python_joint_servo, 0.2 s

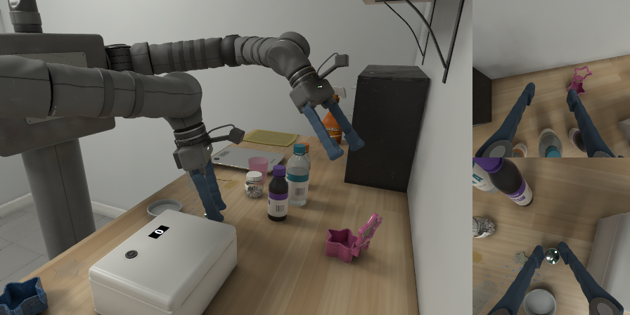R joints 95 13 -101 92 -122 83 28, 559 49 41, 23 13 -97, 49 -87 0, 33. L joints 98 43 -97 82 -121 61 16, 767 239 169, 65 -17 -74, -25 -97 0, 70. Camera 920 -419 385, -51 78 -35, 84 55 0
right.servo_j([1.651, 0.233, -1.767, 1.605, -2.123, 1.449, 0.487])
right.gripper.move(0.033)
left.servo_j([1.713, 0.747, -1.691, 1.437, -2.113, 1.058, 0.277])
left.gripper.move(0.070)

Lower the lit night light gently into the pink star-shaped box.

right.servo_j([1.634, 0.247, -1.750, 1.578, -2.208, 1.351, 0.524])
right.gripper.move(0.029)
